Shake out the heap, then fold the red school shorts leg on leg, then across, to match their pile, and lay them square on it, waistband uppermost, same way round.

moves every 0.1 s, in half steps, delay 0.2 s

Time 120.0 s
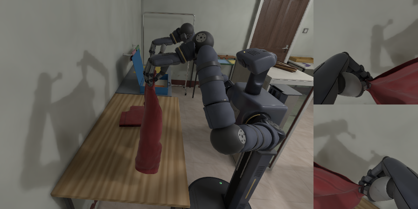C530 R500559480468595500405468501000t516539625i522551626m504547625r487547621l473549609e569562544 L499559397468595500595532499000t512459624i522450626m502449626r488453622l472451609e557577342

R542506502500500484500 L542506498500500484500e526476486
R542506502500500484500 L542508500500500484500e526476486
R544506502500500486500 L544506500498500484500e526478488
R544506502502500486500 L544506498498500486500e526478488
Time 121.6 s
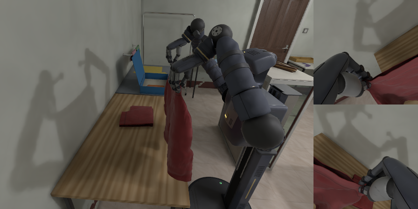C530 R524564481495600500400495501000t516539625i522551626m504547625r487547621l473549609e575558546 L523563396495600500600505499000t512459624i522450626m502449626r488453622l472451609e571565335

B486500500
B472500500
B459500500
B448500500
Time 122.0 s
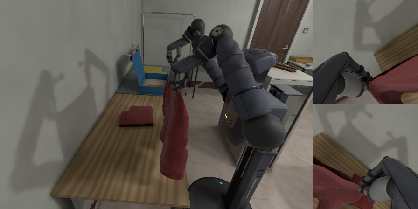C530 R526564481495600500400495501000t516539625i522551626m504547625r487547621l473549609e581558546 L525564396495600500600505499000t512459624i522450626m502449626r488453622l472451609e577565335

B442500500
B440500500
B443500500
B450500500
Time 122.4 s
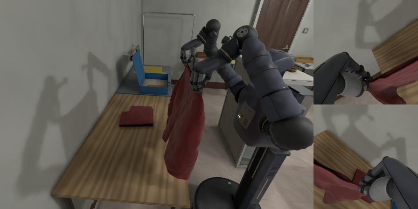C530 R551563480495600500400495501000t516539625i522551626m504547625r487547621l473549609e605558545 L550563396495600500600505499000t512459624i522450626m502449626r488453622l472451609e601565335

B461500500
B474500500
B488500500
hold
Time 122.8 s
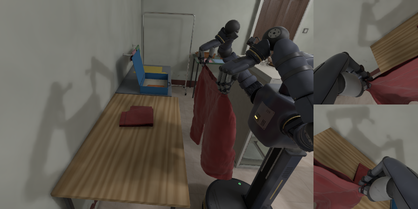C530 R572563480494600500400494501000t516539625i522551626m504547625r487547621l473549609e623558545 L571563396494600500600506499000t512459624i522450626m502449626r488453622l472451609e618565335

hold
hold
hold
hold
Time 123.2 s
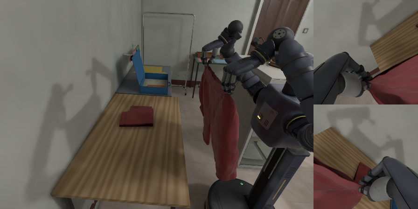C530 R571564480495600500400495501000t516539625i522551626m504547625r487547621l473549609e623558545 L570564396495600500600505499000t512459624i522450626m502449626r488453622l472451609e619565335

R504498500
hold
hold
hold
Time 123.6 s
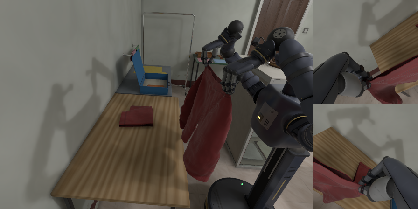C530 R572563480495600500400495501000t516539625i522551626m504547625r487547621l473549609e623558545 L571563396495600500600505499000t512459624i522450626m502449626r488453622l472451609e619565335

hold
hold
hold
hold
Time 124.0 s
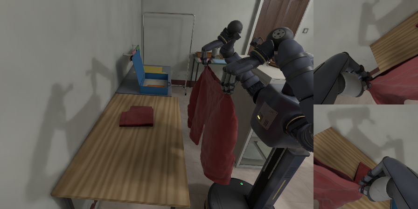C530 R572564480495600500400495501000t516539625i522551626m504547625r487547621l473549609e623558545 L571563396495600500600505499000t512458624i522450626m502449626r488453622l472451609e619565335

hold
hold
hold
hold
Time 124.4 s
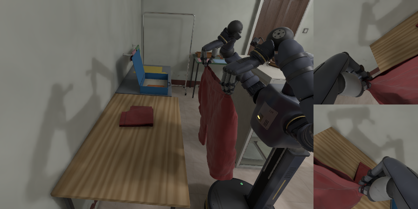C530 R572564480495600500400495501000t516539625i522551626m504547625r487547621l473549609e623558545 L571563396495600500600505499000t512458624i522450626m502449626r488453622l472451609e619565335

hold
hold
hold
hold
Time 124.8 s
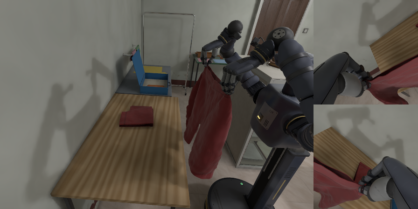C530 R572564480495600500400495501000t516539625i522551626m504547625r487547621l473549609e623558545 L571563396495600500600505499000t512458624i522450626m502449626r488453622l472451609e619565335

hold
hold
hold
hold
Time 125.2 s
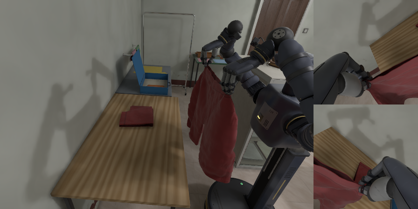C530 R572564480495600500400495501000t516539625i522551626m504547625r487547621l473549609e623558545 L571563396495600500600505499000t512458624i522450626m502449626r488453622l472451609e619565335

hold
hold
hold
hold
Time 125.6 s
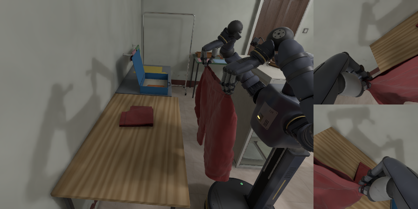C530 R572564480495600500400495501000t516539625i522551626m504547625r487547621l473549609e623558545 L571563396495600500600505499000t512458624i522450626m502449626r488453622l472451609e619565335

hold
hold
hold
hold
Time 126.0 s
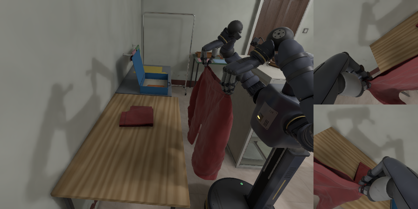C530 R572564480495600500400495501000t516539625i522551626m504547625r487547621l473549609e623558545 L571563396495600500600505499000t512458624i522450626m502449626r488453622l472451609e619565335

hold
hold
hold
hold
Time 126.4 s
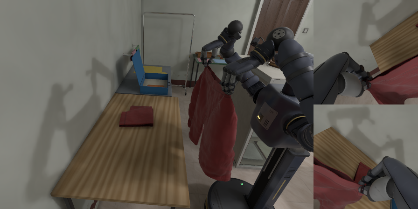C530 R572564480495600500400495501000t516539625i522551626m504547625r487547621l473549609e623558545 L571563396495600500600505499000t512458624i522450626m502449626r488453622l472451609e619565335

hold
hold
hold
hold
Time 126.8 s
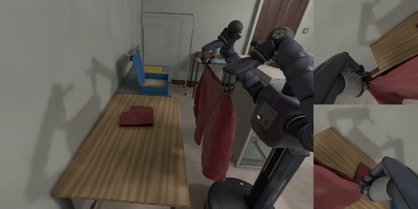C530 R572564480495600500400495501000t516539625i522551626m504547625r487547621l473549609e623558545 L571563396495600500600505499000t512458624i522450626m502449626r488453622l472451609e619565335

hold
R502508500 L500506500
R502518500 L502518500e510502490
R500536502 L502536500e518506480
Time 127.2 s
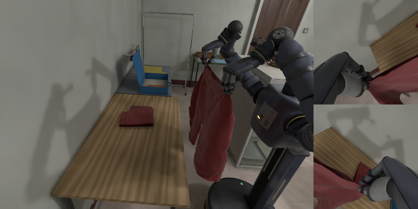C530 R572564480495600500400495501000t516539625i522551626m504547625r487547621l473549609e623558545 L571564396495600500600505499000t512458624i522450626m502449626r488453622l472451609e619565334

R500550502 L502550500e512516476
R500564502 L502564500e504528474
R500574502 L500574500e502534474
R500578500 L500578500e502536474
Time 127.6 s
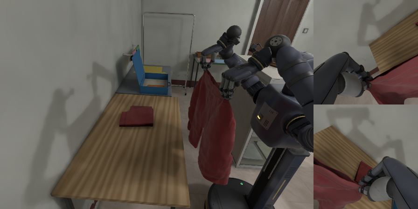C530 R572573480494600500400494501000t516539625i522551626m504547625r487547621l473549609e623563549 L571572396494600500600506499000t512458624i522450626m502449626r488453622l472451609e621568330

R500576500 L500578500e502536476
R502576500 L502576500e502534478
R502576500500500502500 L502576500e500536480
R500576500 L500578500e502534480
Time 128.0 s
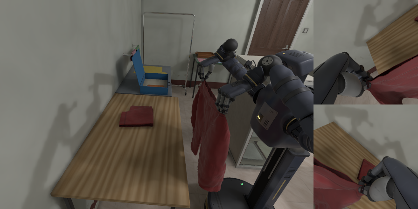C530 R572590481495600500400495501000t516539625i522551626m504547625r487547621l473549609e622570554 L571589396495600500600505499000t512458624i522450626m502449626r488453622l472451609e621576325

R500576500 L500578500
R500576500 L500576500
R500578500 L500576500
R500576500 L500576498
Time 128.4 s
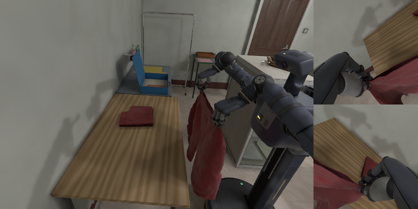C530 R572606480494600500400494501000t516539625i522551626m504547625r487547621l473549609e620577557 L571606396495600500600505499000t512458624i522450626m502449626r488453622l472451609e621583321

R500576502e496526508 L500578498
R500576500 L500578500
R500576500 L500576500
R498576500 L500576500
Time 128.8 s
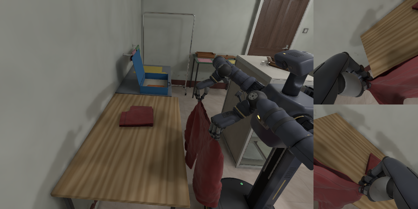C530 R571623481494600500400494501000t516539625i522551626m504547625r487547621l473549609e619583559 L571623396495600500600505499000t512458624i522450626m502449626r488453622l472451609e621591319

R498576500 L498576500
R500578500 L498578500
R500576500e490532502 L498576500
R498576500e490532502 L500576498
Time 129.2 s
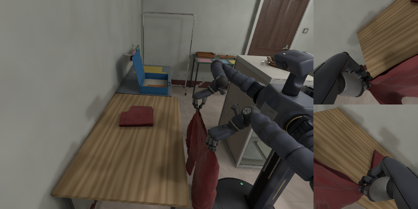C530 R571640480494600500400494501000t516539625i522551626m504547625r487547621l473549609e616591560 L570640396495600500600505499000t512458624i522450626m502449626r488453622l472451609e620598318

R498576500e488534498 L500576498
R498578500 L498578500
R498578500 L498578500
R498576500 L498576500
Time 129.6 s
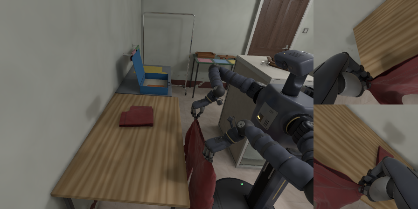C530 R571657480494600500400494501000t516539625i522551626m504547625r487547621l473549609e613599559 L570657396495600500600505499000t512458624i522450626m502449626r488453622l472451609e619606318

R498574500 L498574500e494528504
R498568500 L498568500
R498560502 L498558500
R500542502e496516498 L500542500
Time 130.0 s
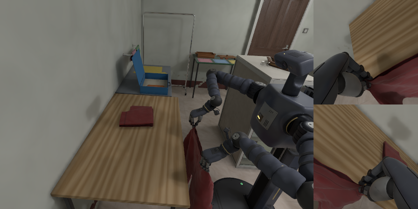C530 R570674480494600501400494501000t516539625i522551626m504547625r487547621l473549609e611608558 L570674396495600500600505499000t512458624i522450626m502449626r488453622l472451609e618613319

R500524500 L500524500
L500510498
R502502500
hold
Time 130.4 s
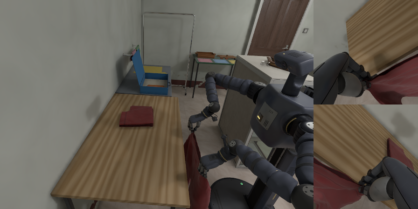C530 R570682481494600500400494501000t516539625i522551626m504547625r487547621l473549609e610611557 L569682396495600500600505499000t512458624i522450626m502449626r488453622l472451609e618617320

hold
R500498500
hold
E500503
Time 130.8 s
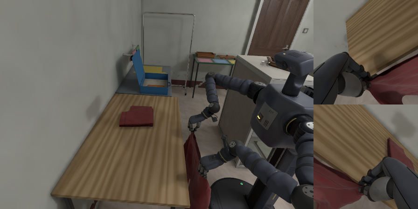C530 R570682481494600500400494501000t516539625i522551626m504547625r487547621l473549609e610611557 L569682396495600500600505499000t512458624i522450626m502449626r488453622l472451609e618617320

E500521
E500548
E500572
E500575
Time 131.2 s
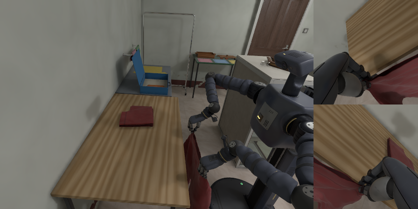C530 R570682481494600500400494501000t516539625i522551626m504547625r487547621l473549609e610611557 L569682396495600500600505499000t512458624i522450626m502449626r488453622l472451609e618617320

E500556
hold
hold
hold
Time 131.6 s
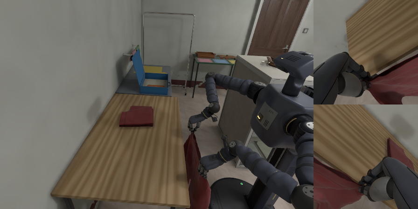C530 R570682481494600500400494501000t516539625i522551626m504547625r487547621l473549609e610611557 L569682396495600500600505499000t512458624i522450626m502449626r488453622l472451609e618617319

hold
hold
hold
hold
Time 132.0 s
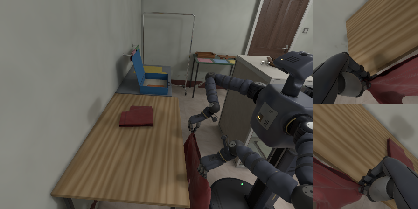C530 R570682481494600500400494501000t516539625i522551626m504547625r487547621l473549609e610611557 L569682396495600500600505499000t512458624i522450626m502449626r488453622l472451609e618617319

hold
hold
hold
hold
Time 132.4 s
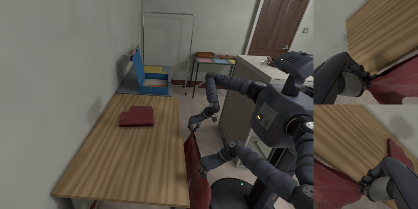C530 R570682481494600500400494501000t516539625i522551626m504547625r487547621l473549609e610611557 L569682396495600500600505499000t512458624i522450626m502449626r488453622l472451609e618617320

hold
hold
hold
hold
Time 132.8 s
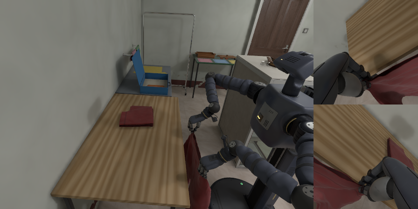C530 R570682481494600500400494501000t516539625i522551626m504547625r487547621l473549609e610611557 L569682396495600500600505499000t512458624i522450626m502449626r488453622l472451609e618617320

R496500500 L496502500
R490504500 L490504500
R480508500500498498500 L482508500
R472512500 L472512500500500498500
R464514500500500498500 L464516500
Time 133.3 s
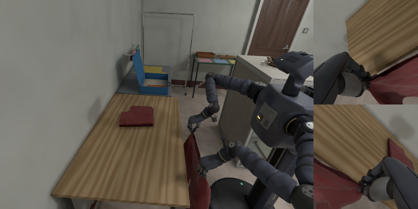C530 R568683480494600500400494501000t516539625i522551626m504547625r487547621l473549609e610611556 L567683396495600500600505499000t512458624i522450626m502449626r488453622l472451609e617617320

R460518500498500496500 L460518500500500498500e484500512
R458518500 L458518500e482498514
R458516502500500498500 L456516500500500498500
R458514502500500498500 L458514500500500496500
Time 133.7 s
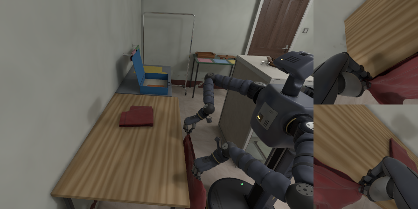C530 R560686480496600500400496501000t516539625i522551626m504547625r487547621l473549609e608612554 L560686396496600500600504499000t512458624i522450626m502449626r488453622l472451609e613617323

R456512500500500498500e486498484 L458514500
R456512500500500498500e484494482 L456512500500500498500
R456510500500500498500e484498480 L458512500
R458508500500500498500 L456508498500500498500
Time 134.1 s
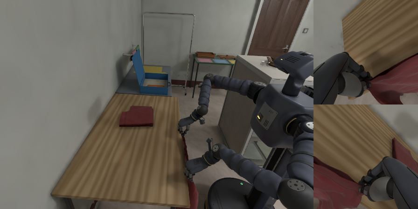C530 R551690481498600500400498501000t516539625i522551626m504547625r487547621l473549609e605612551 L550690397499600500600501499000t512458624i522450626m502449626r488453622l472451609e609618327

R456506500500500498500 L456506500
R456506500 L456506500
R456506502 L456506500
R456504500 L454504500
